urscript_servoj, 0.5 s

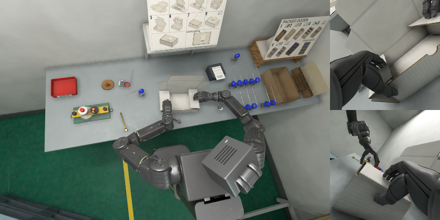R joints 29 44 -47 74 141 -60 -97, 482 -153 83, 4 68 -73, 20 71 68, 50, tips 12 7 104, 18 70 105, 4 70 105, -10 70 102, -23 72 92. L joints 32 40 -73 119 -11 -66 77, 460 65 77, 31 -11 -94, -94 13 -33, 65, tips 13 -1 104, 17 -78 105, 3 -78 105, -11 -78 102, -23 -79 90. Torso joints 881. Base. Camera 142 246 1133, 27 -14 -95, -16 -98 9
servoj([0.5049, 0.7727, -0.8232, 1.2904, 2.4638, -1.0523, -1.6989]) # right
rq_move(96) # right
set_thumb([0.012, 0.007, 0.104]) # right
set_index([0.018, 0.070, 0.105]) # right
set_middle([0.004, 0.070, 0.105]) # right
set_ring([-0.010, 0.070, 0.102]) # right
set_little([-0.023, 0.072, 0.092]) # right
servoj([0.5660, 0.6938, -1.2806, 2.0851, -0.1833, -1.1585, 1.3477]) # left
rq_move(49) # left
set_thumb([0.013, -0.001, 0.104]) # left
set_index([0.017, -0.078, 0.105]) # left
set_middle([0.003, -0.078, 0.105]) # left
set_ring([-0.011, -0.078, 0.102]) # left
set_little([-0.023, -0.079, 0.090]) # left
set_torso([0.881])
set_base([0.000, 0.000, 0.0000])

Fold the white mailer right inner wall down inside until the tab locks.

servoj([0.6108, 0.8052, -0.9433, 1.3527, 2.2921, -0.9698, -1.5074]) # right
rq_move(108) # right
set_thumb([0.013, 0.007, 0.105]) # right
set_index([0.018, 0.064, 0.105]) # right
set_ring([-0.010, 0.064, 0.102]) # right
set_little([-0.023, 0.067, 0.092]) # right
servoj([0.5665, 0.6904, -1.2825, 2.0608, -0.1428, -1.1473, 1.3456]) # left
rq_move(96) # left
set_middle([0.003, -0.056, 0.103]) # left
set_base([0.000, 0.000, -0.0001])
